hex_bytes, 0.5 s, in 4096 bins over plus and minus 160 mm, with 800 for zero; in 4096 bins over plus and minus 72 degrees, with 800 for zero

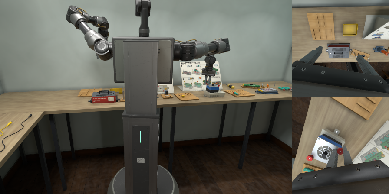R 562 443 1630, 0 100 0, -80 0 60, 18. L -354 218 1613, 0 100 0, 100 0 -8, 110. Base. Camera 1356, 0 34 94, 100 0 0

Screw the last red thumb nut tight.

7FA8058018038009FEB40800800800800800800000800800800
